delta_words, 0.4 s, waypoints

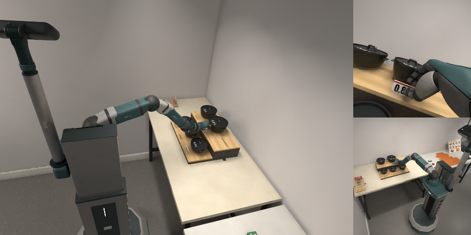R 297 1015 1336, 38 78 49, 87 -48 9, 15, tips 15 32 124, 21 62 126, 4 61 125. Base. Camera 1151, 4 57 82, 100 -7 0

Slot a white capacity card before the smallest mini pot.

R left 139 down 5 near 14 tipnear 2 ccw 3 tipleft 11 open 1t500500500i500500500m500500500 B500500500
